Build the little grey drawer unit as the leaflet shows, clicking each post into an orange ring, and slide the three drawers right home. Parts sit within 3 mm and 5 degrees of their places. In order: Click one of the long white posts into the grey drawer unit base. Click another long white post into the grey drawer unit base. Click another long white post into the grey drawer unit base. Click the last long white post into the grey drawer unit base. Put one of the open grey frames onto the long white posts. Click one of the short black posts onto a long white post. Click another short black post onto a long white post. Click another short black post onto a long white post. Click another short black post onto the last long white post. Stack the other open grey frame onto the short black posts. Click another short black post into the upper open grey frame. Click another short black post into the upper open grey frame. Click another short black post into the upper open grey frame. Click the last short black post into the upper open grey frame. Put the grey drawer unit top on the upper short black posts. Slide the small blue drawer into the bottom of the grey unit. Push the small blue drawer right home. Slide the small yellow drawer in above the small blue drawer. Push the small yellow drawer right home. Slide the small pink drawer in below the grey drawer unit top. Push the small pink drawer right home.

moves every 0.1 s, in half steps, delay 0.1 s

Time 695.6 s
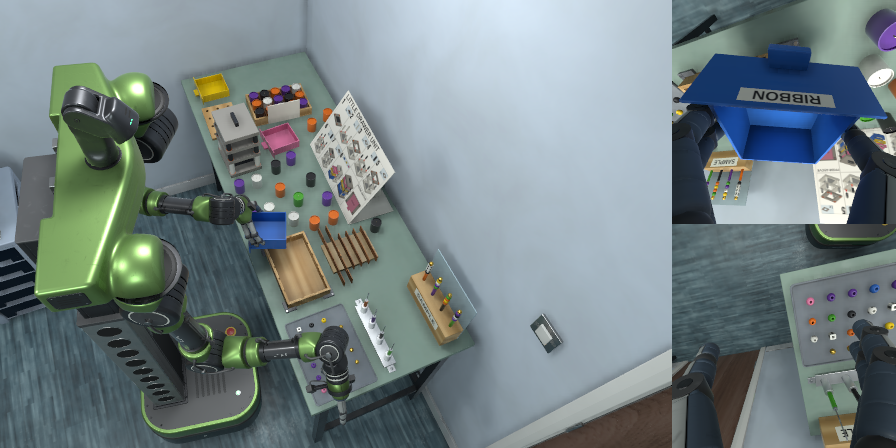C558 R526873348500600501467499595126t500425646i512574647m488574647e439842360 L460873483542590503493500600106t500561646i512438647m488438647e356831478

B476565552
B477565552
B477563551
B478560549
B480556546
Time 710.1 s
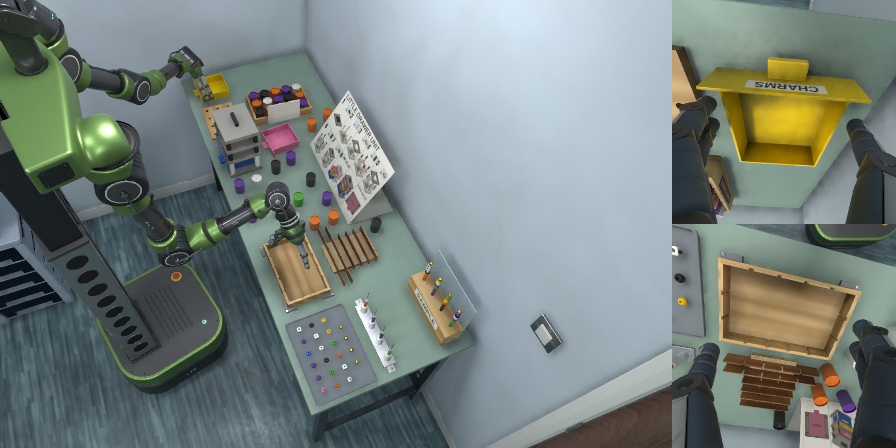C558 R492873457500600500434500575126t500425646i512574647m488574647e404842439 L385906677523597511459500591126t500573646i512428647m488428647e349821580

L500514498500500500500t500488500i500512500
Lt500489500i500511500m500511500
Lt500501500i500501500m500499500
Lt500494502i500505502m500505502
Lt500485502i500511502m500510502
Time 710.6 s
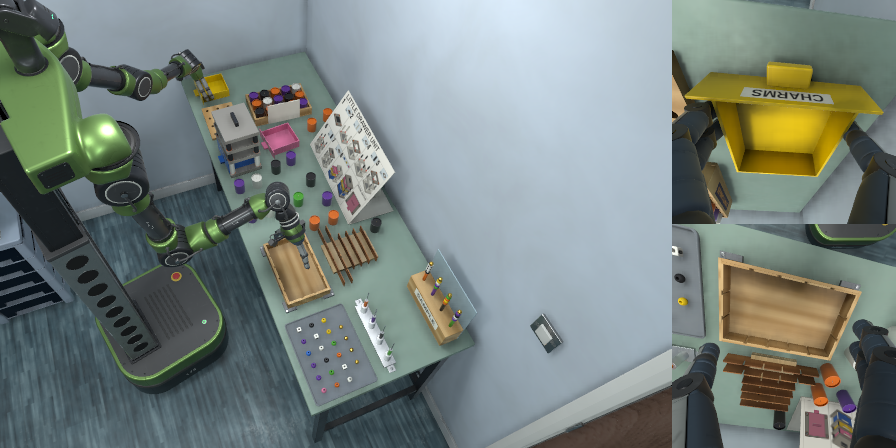C558 R492873457500600500434500575126t500425646i512574647m488574647e404842439 L385910677523597511458500591109t500564645i512438646m488438646e350819582

Lt500480502i500515502m500515502
Li500515502
L499486496t500481502i500517502m500516502
L499464496
L499430496
L498396490
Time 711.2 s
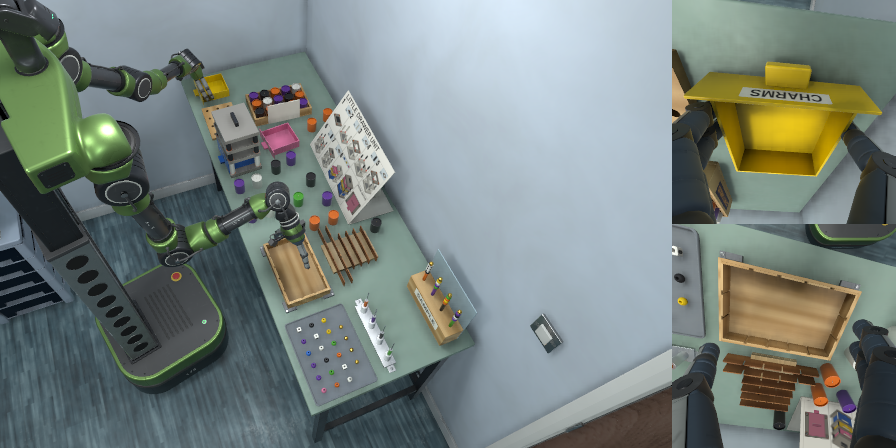C558 R492873457500600500434500575126t500425646i512574647m488574647e404842439 L385909677523597511458500591106t500561646i512438647m488438647e349820581

L499372480
L501362467
L503364453
L504370435
L505386414
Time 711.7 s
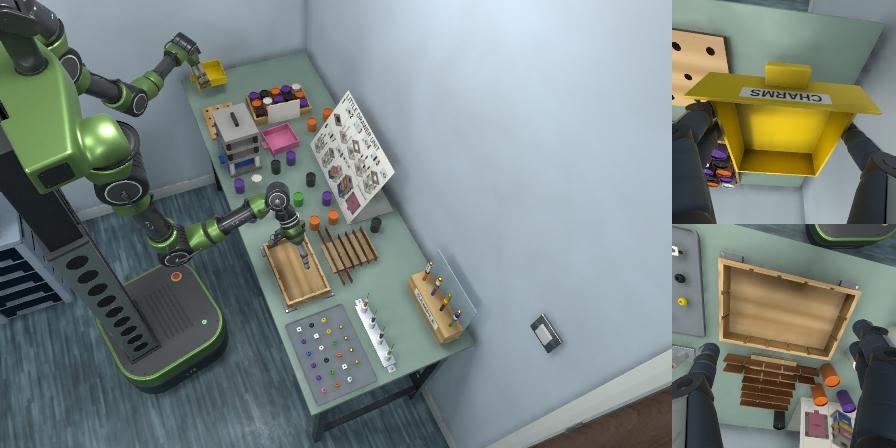C558 R492873457500600500434500575126t500425646i512574647m488574647e404842439 L385885673523597511458499591106t500561646i512438647m488438647e346828571

L506406394
L506424378
L506440368
L506450364
L505456362
